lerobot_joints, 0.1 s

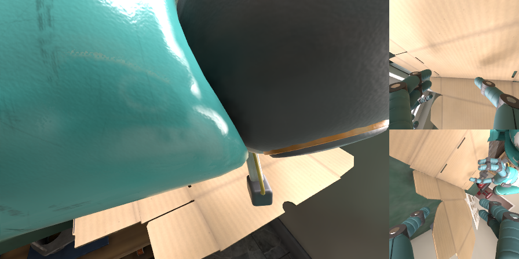R joints 31 62 -5 70 120 -94 -131, 453 -371 920, 6 85 -52, -66 42 62, 92, tips 0 -55 145, 12 55 147, -12 55 147. L joints 65 7 -75 108 13 -82 -10, 352 -204 852, 53 -46 -71, 48 85 -20, 81, tips 0 48 146, 12 -50 147, -12 -51 146. Torso joints 470. Base. Head -27 38. Camera 185 -40 1033, 70 -36 -62, -45 -89 0
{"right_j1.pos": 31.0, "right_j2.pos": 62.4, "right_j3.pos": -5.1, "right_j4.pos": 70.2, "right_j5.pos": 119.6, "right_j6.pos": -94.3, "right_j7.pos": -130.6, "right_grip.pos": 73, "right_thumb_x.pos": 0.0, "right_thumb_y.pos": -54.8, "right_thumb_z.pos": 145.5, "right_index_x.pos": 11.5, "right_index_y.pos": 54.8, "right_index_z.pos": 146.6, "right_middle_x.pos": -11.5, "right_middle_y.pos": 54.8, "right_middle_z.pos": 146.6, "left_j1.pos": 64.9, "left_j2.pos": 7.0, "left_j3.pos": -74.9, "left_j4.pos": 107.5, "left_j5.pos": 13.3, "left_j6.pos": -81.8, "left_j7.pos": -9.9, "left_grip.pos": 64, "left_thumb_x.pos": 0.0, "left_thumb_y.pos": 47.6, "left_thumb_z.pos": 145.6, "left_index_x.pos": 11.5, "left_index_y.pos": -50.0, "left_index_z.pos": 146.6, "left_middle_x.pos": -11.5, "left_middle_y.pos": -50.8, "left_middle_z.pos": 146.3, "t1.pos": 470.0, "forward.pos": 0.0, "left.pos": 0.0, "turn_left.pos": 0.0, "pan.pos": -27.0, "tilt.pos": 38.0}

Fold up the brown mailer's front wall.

{"right_j1.pos": 25.3, "right_j2.pos": 70.9, "right_j3.pos": -5.6, "right_j4.pos": 84.3, "right_j5.pos": 117.8, "right_j6.pos": -87.3, "right_j7.pos": -113.3, "right_grip.pos": 73, "right_thumb_x.pos": 0.0, "right_thumb_y.pos": -54.8, "right_thumb_z.pos": 145.4, "right_index_x.pos": 11.5, "right_index_y.pos": 54.7, "right_index_z.pos": 146.2, "right_middle_x.pos": -11.5, "right_middle_y.pos": 54.8, "right_middle_z.pos": 146.2, "left_j1.pos": 59.1, "left_j2.pos": 10.9, "left_j3.pos": -69.3, "left_j4.pos": 112.7, "left_j5.pos": 16.2, "left_j6.pos": -76.4, "left_j7.pos": -5.4, "left_grip.pos": 54, "left_thumb_x.pos": 0.0, "left_thumb_y.pos": 44.6, "left_thumb_z.pos": 145.2, "left_index_x.pos": 11.5, "left_index_y.pos": -38.7, "left_index_z.pos": 146.6, "left_middle_x.pos": -11.5, "left_middle_y.pos": -38.4, "left_middle_z.pos": 146.3, "t1.pos": 470.6, "forward.pos": 0.0, "left.pos": 0.1, "turn_left.pos": 0.0, "pan.pos": -27.0, "tilt.pos": 38.0}
